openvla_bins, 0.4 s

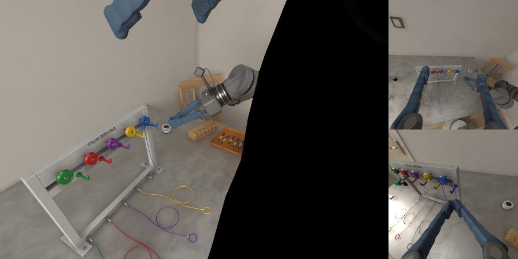R -66 -25 612, -84 46 29, -1 -56 83, 2. L -38 -152 245, -60 9 79, 68 -45 57, 124. Camera 556, -1 -83 -56

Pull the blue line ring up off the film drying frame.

116 73 86 129 96 99 1 128 128 128 128 128 128 255
